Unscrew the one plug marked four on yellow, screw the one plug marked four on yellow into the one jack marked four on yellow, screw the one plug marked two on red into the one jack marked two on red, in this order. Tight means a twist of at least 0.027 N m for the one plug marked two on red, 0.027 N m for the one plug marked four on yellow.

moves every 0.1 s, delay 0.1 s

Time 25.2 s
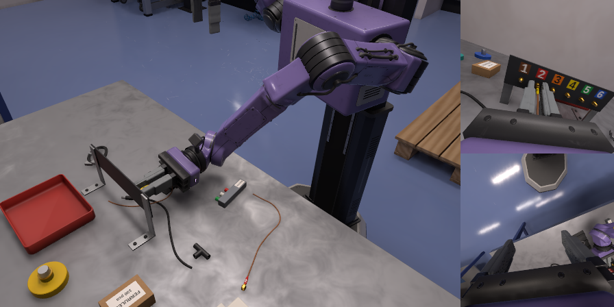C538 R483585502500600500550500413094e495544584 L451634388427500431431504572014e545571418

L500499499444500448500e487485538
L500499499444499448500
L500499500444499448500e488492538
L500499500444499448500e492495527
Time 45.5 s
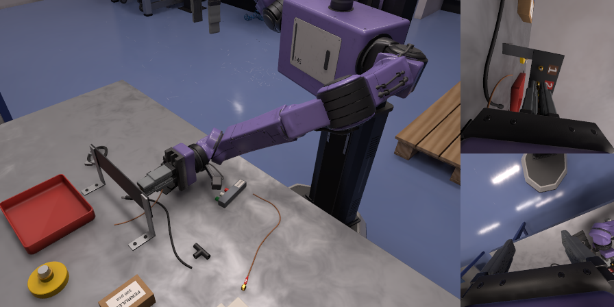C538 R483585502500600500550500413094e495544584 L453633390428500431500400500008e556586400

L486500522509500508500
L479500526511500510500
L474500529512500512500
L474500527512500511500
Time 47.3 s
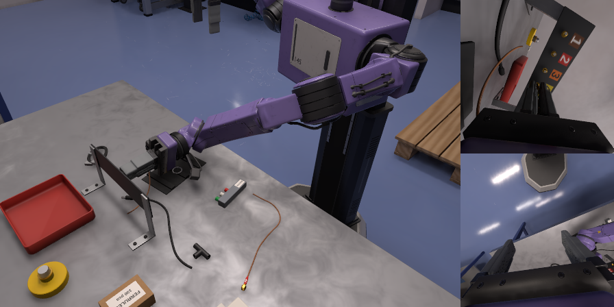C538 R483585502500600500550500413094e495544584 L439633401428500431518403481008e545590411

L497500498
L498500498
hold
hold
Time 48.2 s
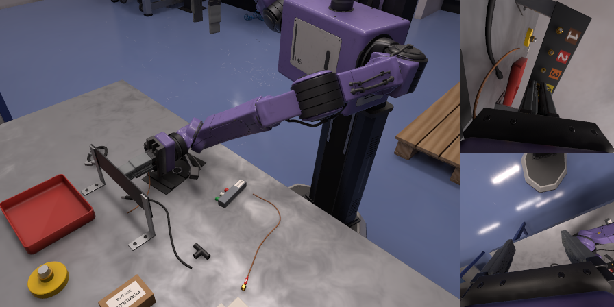C538 R483585502499600500550500413094e495544584 L439633400428500431493401508008e543587414

L499500500445500448500
L500500500444500447500e491479523
L500500500444500447500
L500500500443501447500
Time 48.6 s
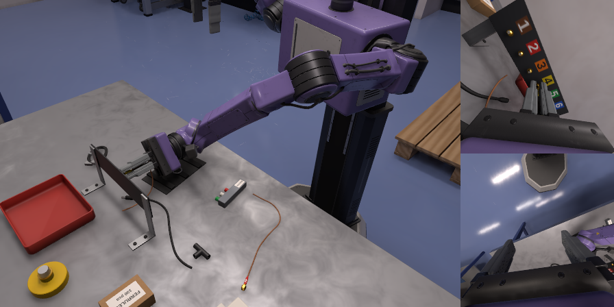C538 R483585502499600500550500413094e495544584 L439633400428500431449432553008e541580421

L500500500444501447500e492484526
L500500500444501447500
L500500500444500448500e494488526
L500500501444500448500
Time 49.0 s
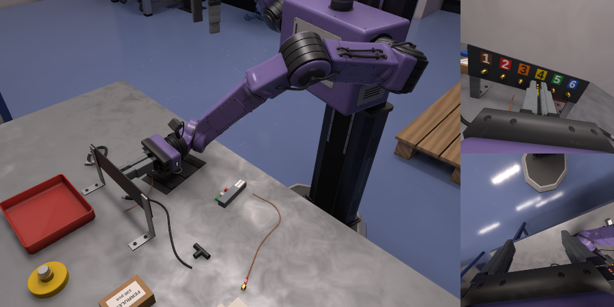C538 R483585502500600500550500413094e495544584 L439633400428500431431509572008e538575430

L500500501444500448500e496494518
L501500501444500448500e498496512
L501500501444501447500e500497504
L501500501444501447500e501498500
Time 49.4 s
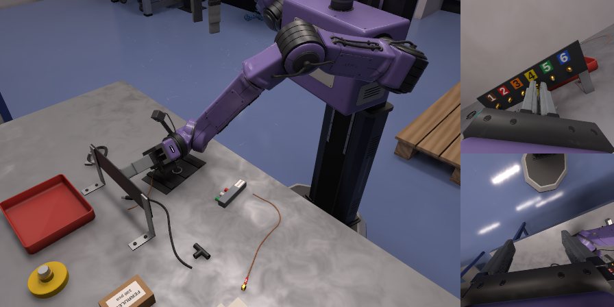C538 R483585502500600500550500413094e495544584 L439633400428500431458580544008e537573434

L501500501444500447500e500500500
L501500502447500450500e500501499
L501500502461500464500
L501500502477500479500
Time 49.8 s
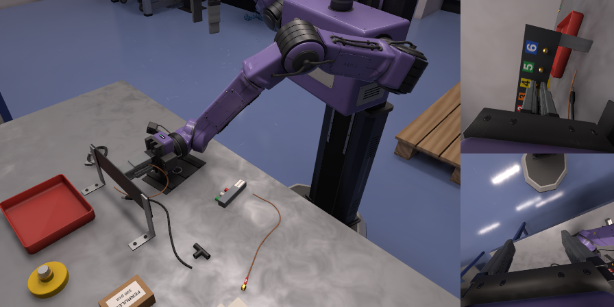C538 R483585502500600500550500413094e495544584 L439633400428500431512599488008e537573434

hold
hold
hold
hold
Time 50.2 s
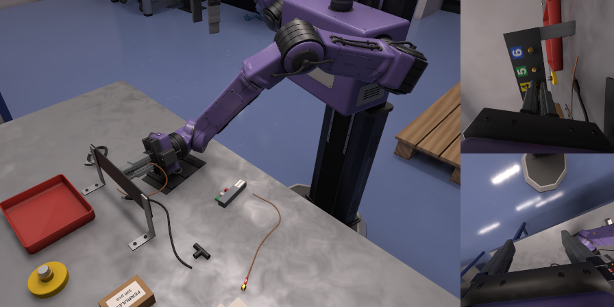C538 R483585502500600500550500413094e495544584 L439633400428500431524594475008e537573435

hold
L501500502518501516510e502502489
L502500502535501532506
L502500501549500545500e506508473
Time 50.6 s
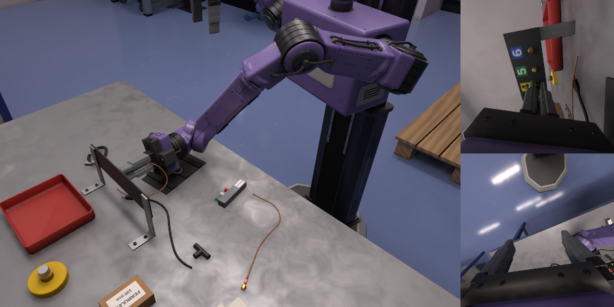C538 R483585502500600500550500413094e495544584 L439633401428500431517597482017e537574433

L501500499554500550500
L500500499555500552500e507515471
L499500499556500553500
L499499499556500553500e508519472
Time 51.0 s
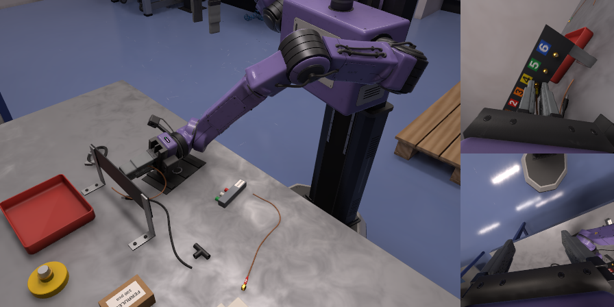C538 R483585502500600500550500413094e495544584 L439634401428500431459580543014e540577424

L500499499556500553500
L500500499556500552500e509522474
L500499499556500552500
L500499499556500552500e510524477
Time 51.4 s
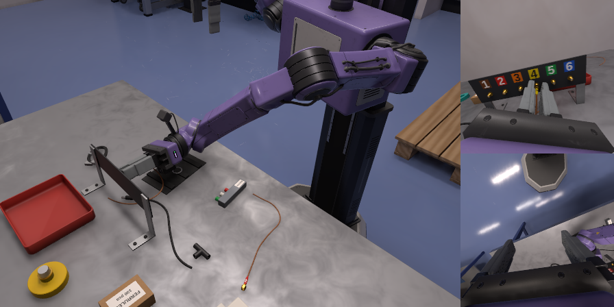C538 R483585502500600500550500413094e495544584 L439633401428500431433520571014e542583416

L500499499555499552500
L500500499555499552500e507521486
L500500499555500553500e504514492
L500500499556500553500e501506497
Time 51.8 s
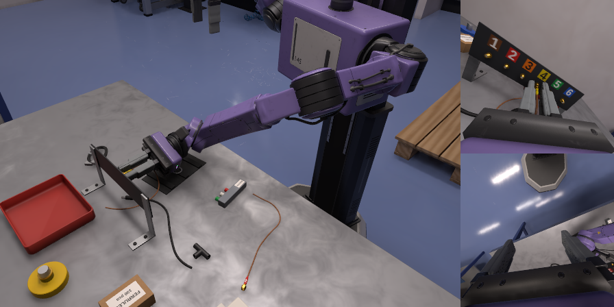C538 R483585502500600500550500413094e495544584 L439633401428501431444441558014e545590411

L500499499556500553500e501503498
L500499500556500552500e501503498
L500500500553500549500e500500500
L500500500539500536500
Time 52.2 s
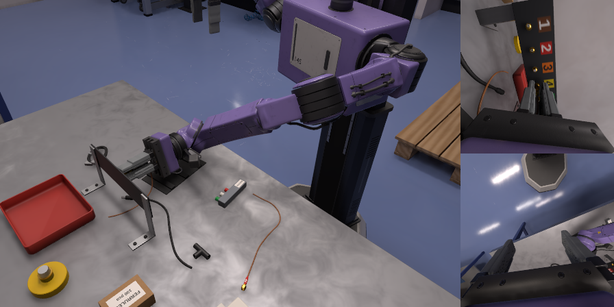C538 R483585502500600500550500413094e495544584 L439633400428500431493401508014e545591411

L500500500523500521500
hold
L500500500503500503486
hold
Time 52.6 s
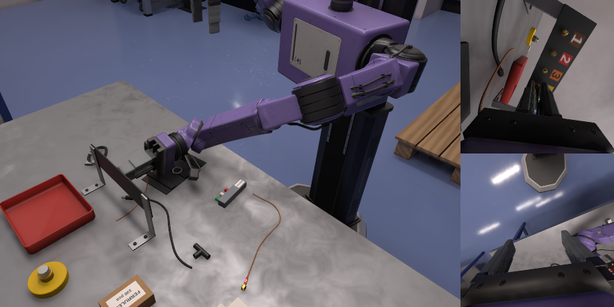C538 R483585502500600500550500413094e495544584 L439633400428500431518403481014e545591411

hold
hold
L500500500497500497500
L500500500483500484500
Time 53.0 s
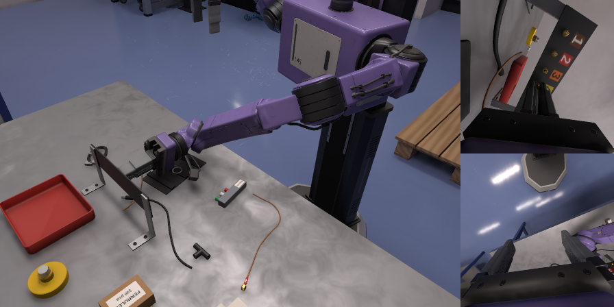C538 R483585502500600500550500413094e495544584 L439633400428500431518403481007e545591411

L500500500467500469500
L500500500453500456500
L500500500447500451500e490477521
L500500500445500449500
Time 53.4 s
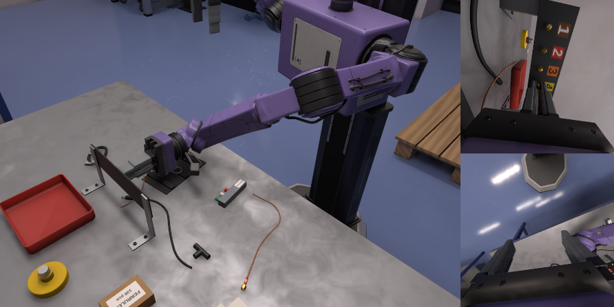C538 R483585502499600500550500413094e495544584 L439633400428500431486402515007e543585415

L500500500444500448500e491480523
L500500500444500448500
L500500500444500448500e492483525
L500500500444500448500
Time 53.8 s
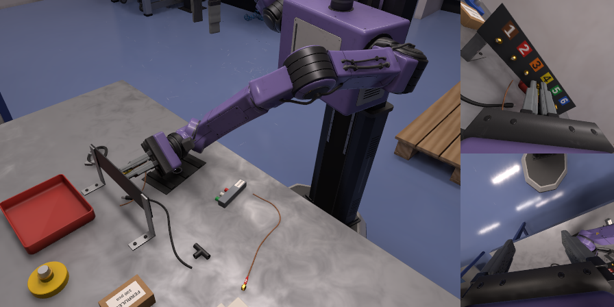C538 R483585502499600500550500413094e495544584 L439633400428500431440449562007e540578423

L500500500444500448500e493486527
L500500500444500448500
L500500500444500448500e494490527
L500500500444500448500e497494517
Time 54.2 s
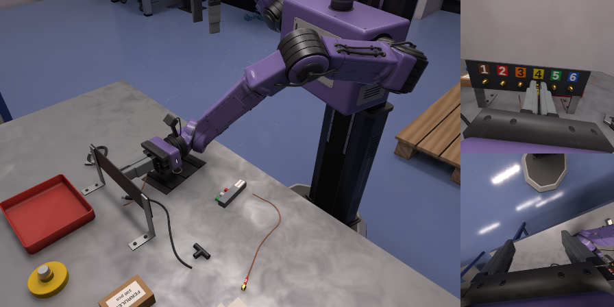C538 R483585502499600500550500413094e495544584 L439633400428500431434530569007e537574432

L500500500444500447500e498496511
L500500500444500447500e500498503
L500500500444500448500e500500500
L500500500445500448500e500500500
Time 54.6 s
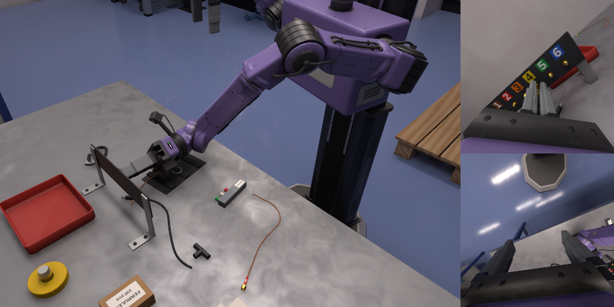C538 R483585502500600500550500413094e495544584 L439633400428500431471591530007e537573434

L499500500447500450500e501500498
L499500500461500463500
hold
hold
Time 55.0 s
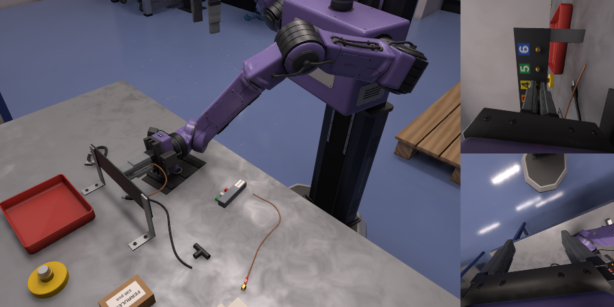C538 R483585502499600500550500413094e495544584 L439633400428500431519596479007e537573434

hold
hold
hold
L500500500517500515510
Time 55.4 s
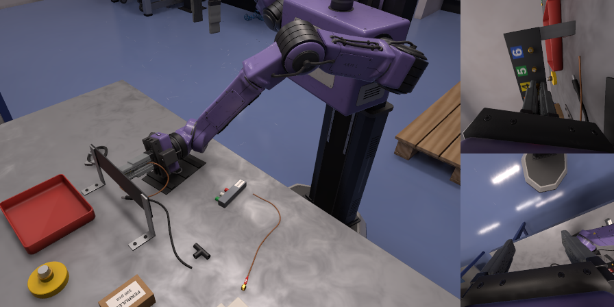C538 R483585502499600500550500413094e495544584 L439633400428500431523594475007e537573434

L500500500534500531507e504505482
L500500500548500545500
L500500499553500550500e507512471
L500500499555500552500
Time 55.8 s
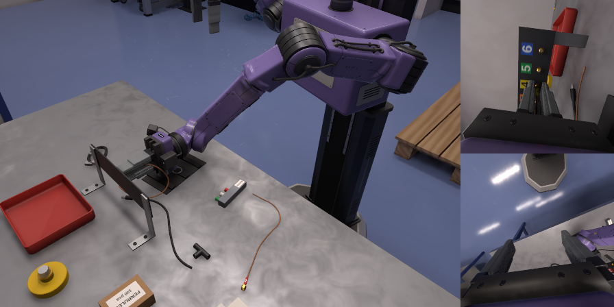C538 R483585502500600500550500413094e495544584 L439633401428500431492599509014e538575429

L500500499556500552500e508516471
L500499500556500553500
L500499500556500553500e509520473
L500499500556500553500
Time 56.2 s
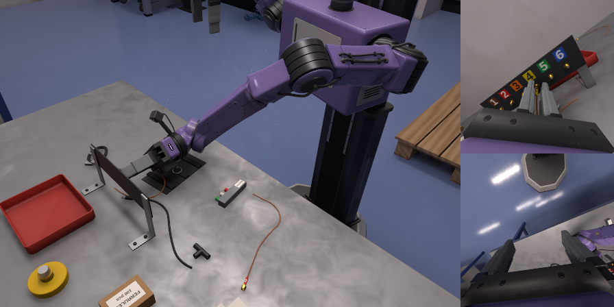C538 R483585502500600500550500413094e495544584 L438633400428501431444558559014e541580420

L501500499556500552500e510523475
L500499499555500552500
L500500499555500552500
L500499499555499552500
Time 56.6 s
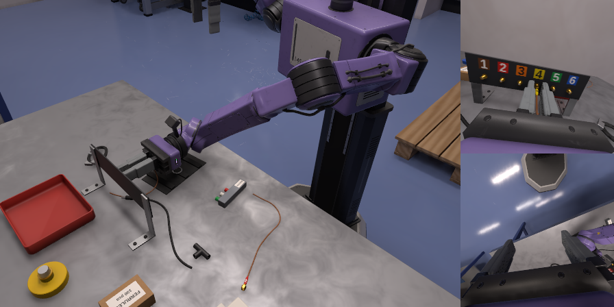C538 R483585502500600500550500413094e495544584 L439633400428501431433479571014e544587413

L501500499556500553500e504514491
L501500500556500553500e503504496
L500500500556500553500e501501499
L500500501556500552500e501501499
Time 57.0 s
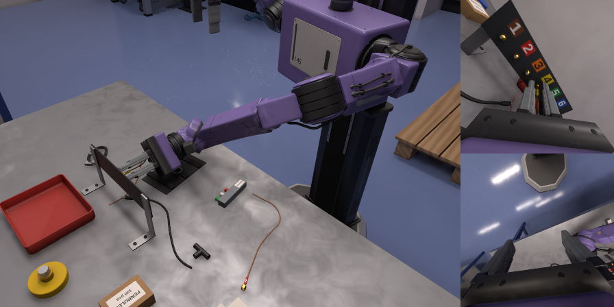C538 R483585502500600500550500413094e495544584 L439633400428500431466413536014e545590411

L500500500553500549500e499502500
L500500500539500536500
L500499500523500521500
hold
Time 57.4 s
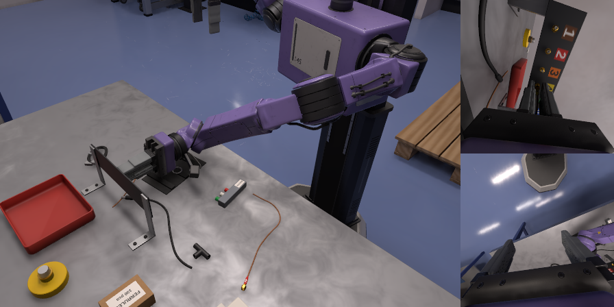C538 R483585502500600500550500413094e495544584 L439633400428500431513402486014e545591411

L500500500503500503485
L500500500
hold
hold
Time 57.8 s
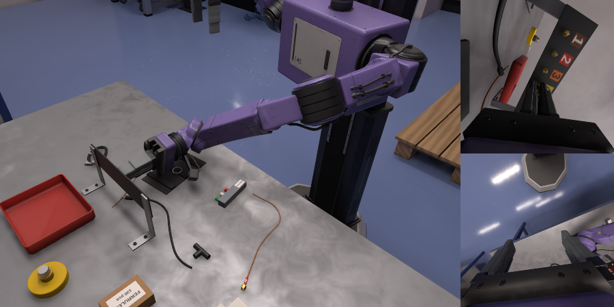C538 R483585502500600500550500413094e495544584 L439633400428500431518404481008e545591411

L500500500497500497500
L500500500483500484500
L500500500466500469500
L500500500453500456500
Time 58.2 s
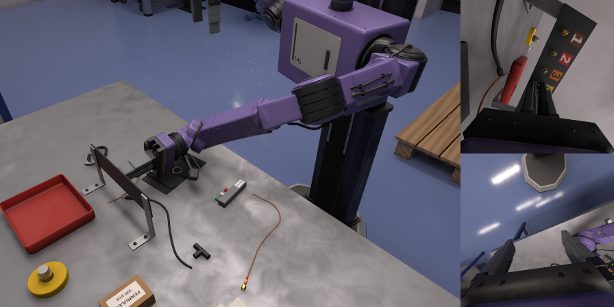C538 R483585502500600500550500413094e495544584 L439633400428500431505400495008e544589412

L500500500447500451500
L500500500445500449500e491478522
L500500500445500448500
L500500500444500448500
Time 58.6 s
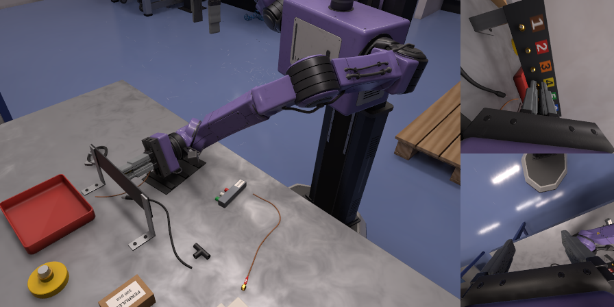C538 R483585502500600500550500413094e495544584 L439633400428500431460419542008e541581419

L500500500444500448500e492482526
L500500500444500448500
L500500500444500448500e493488525
L500500500444500448500
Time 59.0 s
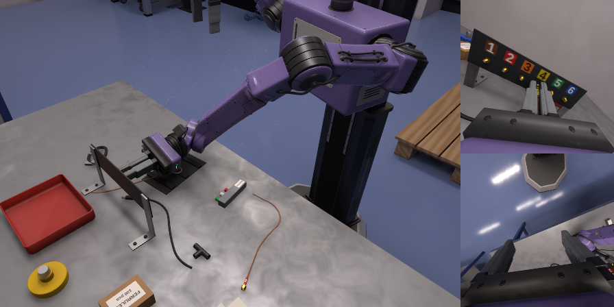C538 R483585502499600500550500413094e495544584 L439633400428500431431488572008e538576428

L500500500444500448500e495490526
L500500500444500448500e497493517
L500500500444500448500e498496511
L500500500444500447500e499499504
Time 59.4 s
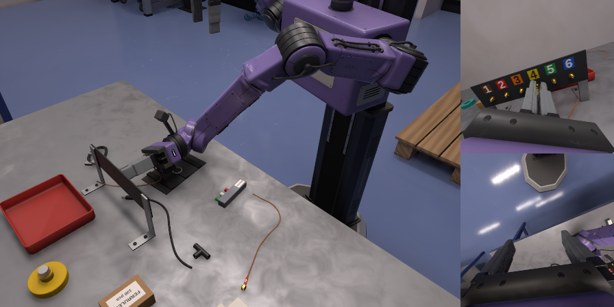C538 R483585502499600500550500413094e495544584 L439633400428500431448566554008e537574434

L500500500444500447500e500500500
L500500500444500447500e500499501
L500500500447500450500e501499499
L500500500461500463500
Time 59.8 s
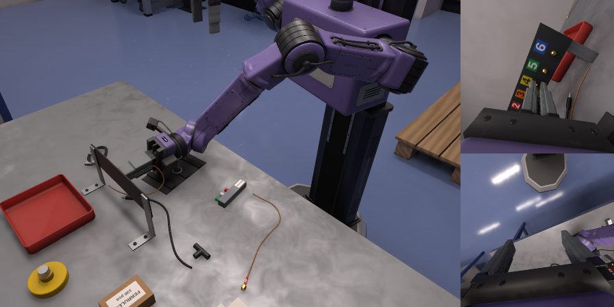C538 R483585502500600500550500413094e495544584 L439633400428500431499600501008e537573434

hold
hold
hold
hold
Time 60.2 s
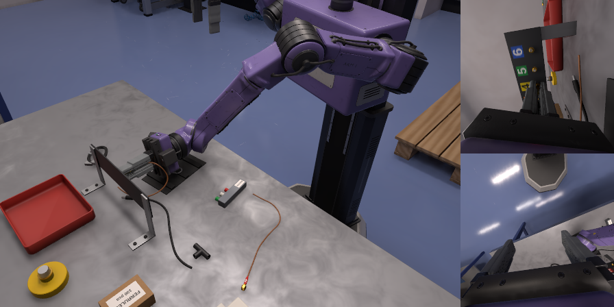C538 R483585502500600500550500413094e495544584 L439633400428500431523594475008e537573435

hold
L500500500517500515510e502503490
L500500500534500531506
L500500500548500545500e506509474
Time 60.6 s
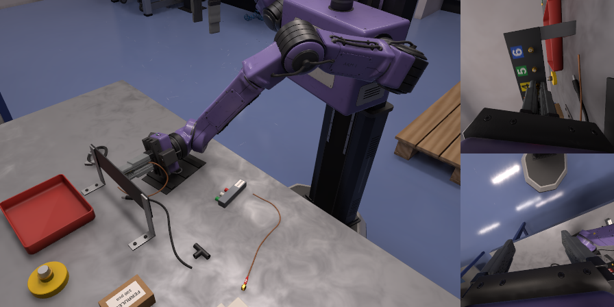C538 R483585502500600500550500413094e495544584 L439633400428500431517597482018e537574433

L500499500553500550500
L500500500555500552500e507515471
L500500500556500553500
L500500499556500553500e509518472
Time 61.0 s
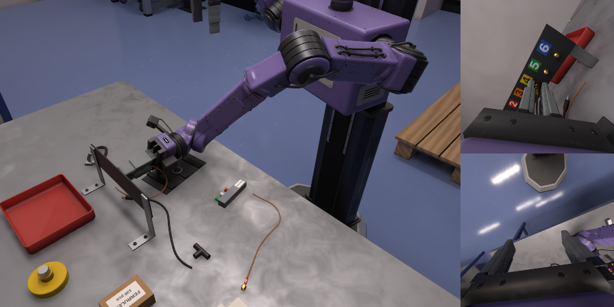C538 R483585502500600500550500413094e495544584 L439633400428500431465586537014e539578424

L500499499556500553500
L500499499555500552500e510522473
L500499500555500552500
L500499499555500552500
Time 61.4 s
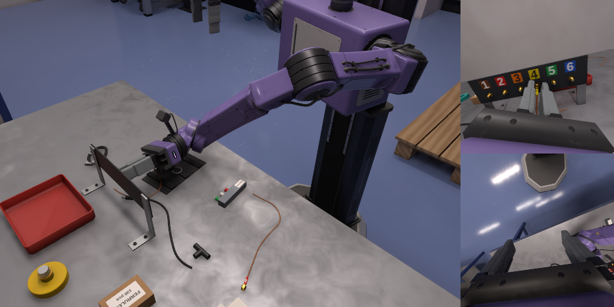C538 R483585502500600500550500413094e495544584 L438633400428500431432520571014e542584416

L500499499556500553500e511524479
L500499499556500553500e508519485
L501500499556500553500e505512491
L500500500556500553500e501504498
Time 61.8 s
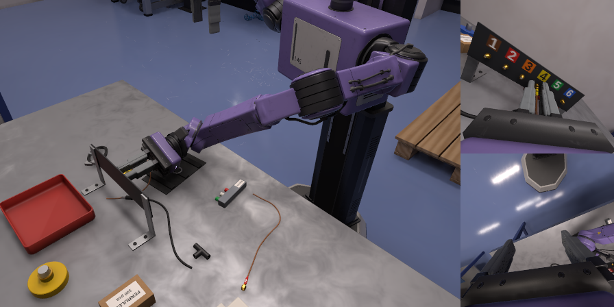C538 R483585502500600500550500413094e495544584 L438633400428500431444441558014e545590411

L500500501556500552500e500503499
L500500501556500552500e501501499
L500500500553500549500e500500500
L500500500539500536500
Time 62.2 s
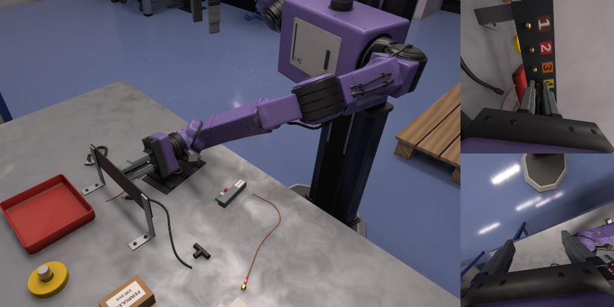C538 R483585502500600500550500413094e495544584 L438633400428500431493401508014e545591411

L500499500523500521500
hold
L500500500503500503486
hold
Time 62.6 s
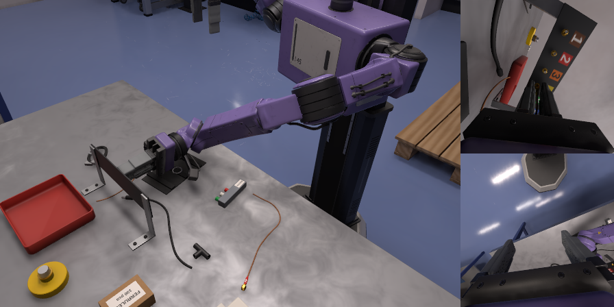C538 R483585502500600500550500413094e495544584 L438633400428500431518403481014e545591411

hold
hold
L500500500497500497500
L500500500483500484500
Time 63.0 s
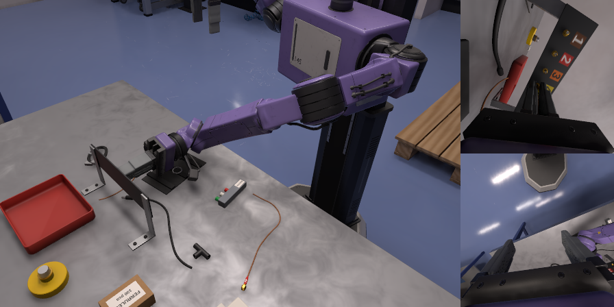C538 R483585502500600500550500413094e495544584 L438633400428500431518403481007e545591411

L500500500467500469500
L500500500453500456500
L500500500447500451500e491477520
L500500500445500449500
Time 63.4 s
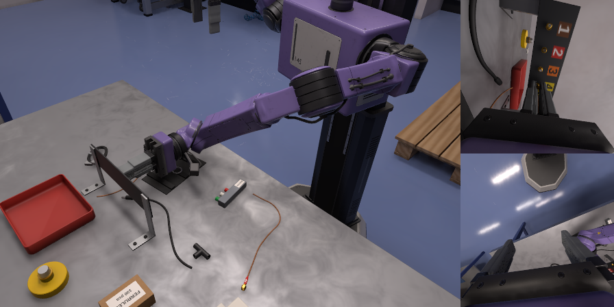C538 R483585502499600500550500413094e495544584 L438633400428500431486402515007e543585415

L500500500444500448500
L500500500444500448500e492480525
L500499500444500448500
L500499500444500448500e493485525
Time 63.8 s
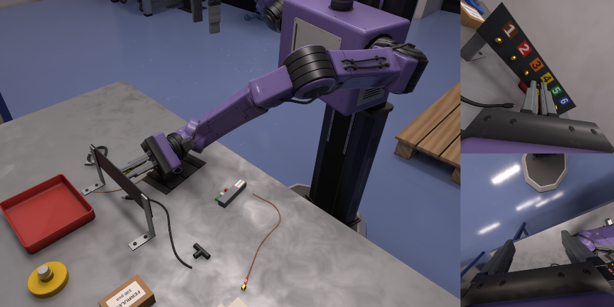C538 R483585502499600500550500413094e495544584 L438633400428500431440449562007e540578423

L500499500444500448500
L500499500444500448500e494488526
L500499500444501448500
L500499500444501448500e496494517
